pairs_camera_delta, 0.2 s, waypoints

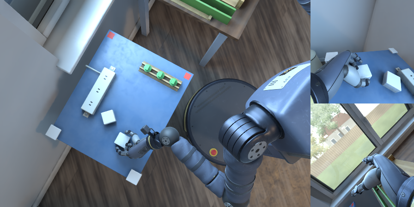R 251 -476 938, -98 18 8, -19 -98 -3, 96, tips 15 -12 123, 21 106 124, 4 106 125, -13 107 122, -28 104 102. L -133 152 1160, -64 -28 71, 48 -87 9, 40, tips 14 -9 124, 15 -85 126, 6 -44 74, -10 -40 66, -21 -40 59. Base. Camera 1210, 1 -10 -99

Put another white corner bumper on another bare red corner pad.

R: position x=+0 y=+0 z=+0 | L: position x=+0 y=+0 z=+5 thumb thumb_x=+0 thumb_y=-1 thumb_z=+0 index index_x=+0 index_y=+0 index_z=-1 middle middle_x=+0 middle_y=+0 middle_z=-1 ring ring_x=+0 ring_y=+0 ring_z=+0 little little_x=+0 little_y=+0 little_z=-1 | base forward=+0 left=+0 turn_left=+0.0
